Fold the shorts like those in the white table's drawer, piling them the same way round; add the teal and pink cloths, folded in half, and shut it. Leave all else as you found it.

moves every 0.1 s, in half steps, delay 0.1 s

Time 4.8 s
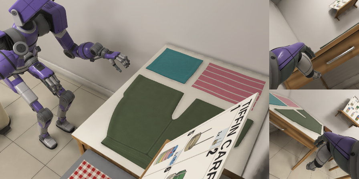C543 R391708479514598490581482444074t515503625i521594625m504590625r488591622e308681449 L474740552562565457446576537057t515489624i521417625m504416625r488416622e380755628

Rt500510500i500496501m500497500
Rt500499500i500499500m500501500 L500500502
Rm500501500 L498502496t499500500i500502500m500503500r500503500
Rm500502500 L490508475496500494500t500494500i500503500m500501500
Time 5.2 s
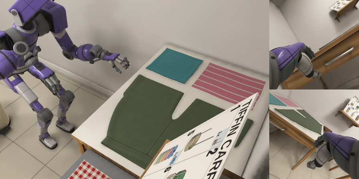C543 R392708479514598490581482444068t515507625i521590626m504590625r488591622e309681449 L473741551563564456447577537056t515488624i521418625m504417625r488416622e378756626

L484514453491502487500t500499500i500502500m500502500r500502500
L479518439487502483500t500497500i500502500m500502500r500503500
L479518439486500481500t501490498i500507499m500505499r500504500
L479520437487500483500t500498500i500503500m500504500
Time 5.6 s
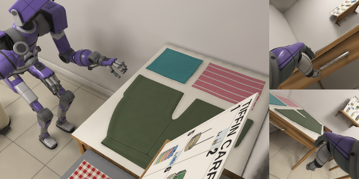C543 R392708479514598490581482444073t515503625i521591625m504591625r488591622e309681449 L471743542567557452454582533050t515485625i521420626m504419625r488419622e373758618

L479520437489500483500t500494500i500504500r500504500
L479520437489500483500t499502501i500500501r500502500
L482518443489500483500t500496500i500503500m500501500
L487512461t500503500i500499500m500502500
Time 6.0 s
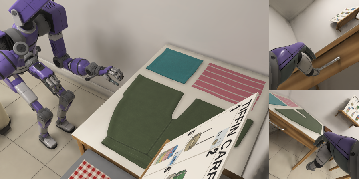C543 R392708479514598490581482444073t515503625i521591625m504591625r488591622e309681449 L467746530574543448464590525040t515479624i521425625m504423625r488424622e365759606

Lt500502500i500499500
hold
hold
hold
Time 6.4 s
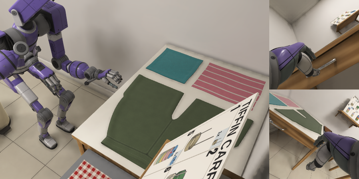C543 R392708479514598490581482444073t515503625i521591625m504591625r488591622e309681449 L465747525576538447469592522041t515481624i521425626m504425625r488424622e364759601

hold
L502500500
hold
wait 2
L513506493i500501500r500501500
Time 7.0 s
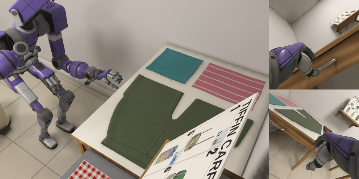C543 R392708479514598490581482444073t515503625i521591625m504591625r488591622e309681449 L466747525575538447469592522041t515481624i521425626m504425625r488424622e364759601

L525514484r500502500
L530516480t500499500m500501500e535500487
L527516480i500502500m500502500
L525512482t500495500i500503500m500501500r500501500
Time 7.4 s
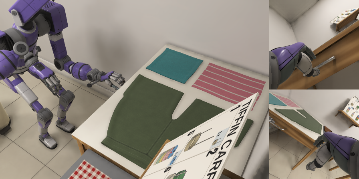C543 R392708479514598490581482444073t515503625i521591625m504591625r488591622e309681449 L470750521576538447469592522040t515481624i521426626m504425625r488426622e368759599

L521510484t500498500m500502500r500502500
L519510486t500496500i500503500
L519510486t500499500i500501500m500502500r500502500
L515508489
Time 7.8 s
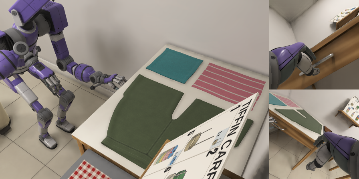C543 R392708479514598490581482444073t515503625i521591625m504591625r488591622e309681449 L475752518576538447469592522034t515477624i521429626m504428625r488428622e373759597

L511506491e518498501
Le512500505
hold
hold
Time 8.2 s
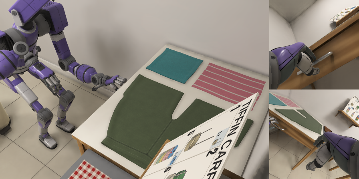C543 R392708479514598490581482444073t515503625i521591625m504591625r488591622e309681449 L477753517575538447469592522033t515477624i521429626m504429625r488428622e377758596

Lt500498500i500504500m500502500r500503500
L502500500t500495500i500506500m500505500r500505500
Li500506500r500505500
Lt500495500i500506500m500505500r500505500
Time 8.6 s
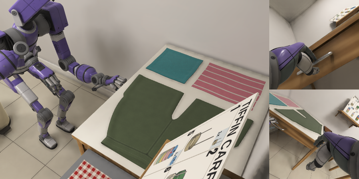C543 R392708479514598490581482444073t515503625i521591625m504591625r488591622e309681449 L477753517575538447469592522026t515474624i521434626m504432625r488432622e377758596

Lt500496500i500506500m500505500r500505500
Lt500496500i500506500m500505500r500505500
Lt500496500i500507500m500505500r500505500
Lt500495500i500507500m500505500r500505500
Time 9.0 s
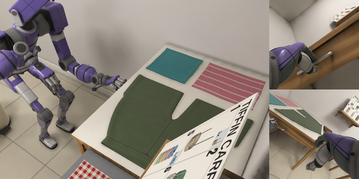C543 R392708479514598490581482444073t515503625i521591625m504591625r488591622e309681449 L477753517575538447469592522015t515469624i521440626m504438625r488438622e377758596

Lt500495500i500502499m500505500r500505500
Lt500495500m500505500r500505500
Lm500503500r500500499
Lt501489496i500511497m500503498r500503499
